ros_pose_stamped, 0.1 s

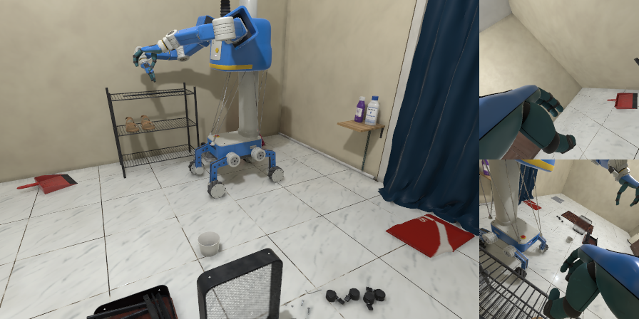R 457 -397 715, -24 -12 -96, -1 99 -12, 23, tips 16 21 106, 16 73 108, 6 44 74. L 602 127 864, 40 -13 -91, -86 28 -42, 50, tips 15 -15 124, 22 -79 125, 4 -80 125. Base. Camera 859 1718 983, -43 -81 -40, -89 47 0
right_pose: {position: {x: 0.4574, y: -0.3967, z: 0.7146}, orientation: {x: -0.002, y: -0.991, z: 0.062, w: 0.119}}
right_gripper: {position: 0.0229}
right_thumb: {thumb_x: 0.0161, thumb_y: 0.0206, thumb_z: 0.1062}
right_index: {index_x: 0.0164, index_y: 0.0733, index_z: 0.1078}
right_middle: {middle_x: 0.0063, middle_y: 0.0438, middle_z: 0.0741}
left_pose: {position: {x: 0.6016, y: 0.1271, z: 0.8636}, orientation: {x: -0.573, y: 0.791, z: -0.174, w: 0.124}}
left_gripper: {position: 0.0498}
left_thumb: {thumb_x: 0.0152, thumb_y: -0.0145, thumb_z: 0.1240}
left_index: {index_x: 0.0215, index_y: -0.0789, index_z: 0.1252}
left_middle: {middle_x: 0.0042, middle_y: -0.0797, middle_z: 0.1249}
base: {forward: 0.0000, left: 0.0000, turn_left: 0.000}

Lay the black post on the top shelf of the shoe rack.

right_pose: {position: {x: 0.4653, y: -0.3516, z: 0.7308}, orientation: {x: -0.002, y: -0.991, z: 0.059, w: 0.119}}
right_gripper: {position: 0.0231}
right_thumb: {thumb_x: 0.0161, thumb_y: 0.0205, thumb_z: 0.1062}
right_index: {index_x: 0.0165, index_y: 0.0738, index_z: 0.1079}
right_middle: {middle_x: 0.0062, middle_y: 0.0437, middle_z: 0.0739}
left_pose: {position: {x: 0.6016, y: 0.1271, z: 0.8636}, orientation: {x: -0.573, y: 0.791, z: -0.175, w: 0.124}}
left_thumb: {thumb_x: 0.0157, thumb_y: -0.0151, thumb_z: 0.1240}
left_index: {index_x: 0.0216, index_y: -0.0791, index_z: 0.1252}
left_middle: {middle_x: 0.0042, middle_y: -0.0796, middle_z: 0.1249}
base: {forward: 0.0001, left: -0.0003, turn_left: 0.000}
